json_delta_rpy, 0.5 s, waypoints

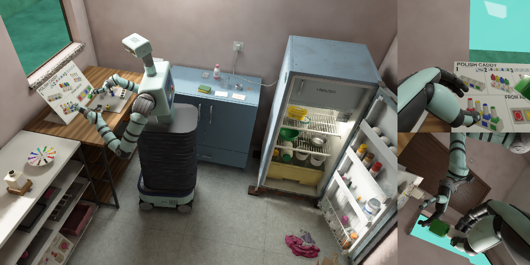R 484 -73 987, 86 50 -3, -47 83 28, 11, tips 13 26 104, 19 49 105, 5 51 104. L 545 27 933, 39 -81 -45, -85 -13 -51, 37, tips 12 -14 104, 18 -65 105, 4 -64 105. Base. Camera -283 1532 2125, 2 -74 -67, -100 -6 3

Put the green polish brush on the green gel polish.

{"right": {"position": {"x": 12.9, "y": 103.7, "z": 1.6}, "rotation": {"roll": 2.0, "pitch": -8.3, "yaw": 14.5}, "grip": 0.00, "thumb": {"thumb_x": 1.1, "thumb_y": 11.9, "thumb_z": -3.5}, "index": {"index_x": -1.0, "index_y": -6.1, "index_z": -2.3}, "middle": {"middle_x": -0.5, "middle_y": -5.1, "middle_z": -1.9}}, "left": {"position": {"x": 0.1, "y": 0.8, "z": -0.3}, "thumb": {"thumb_x": 0.1, "thumb_y": -0.7, "thumb_z": 0.3}, "index": {"index_x": 0.0, "index_y": -0.1, "index_z": 0.0}, "middle": {"middle_x": 0.0, "middle_y": 0.3, "middle_z": 0.0}}}
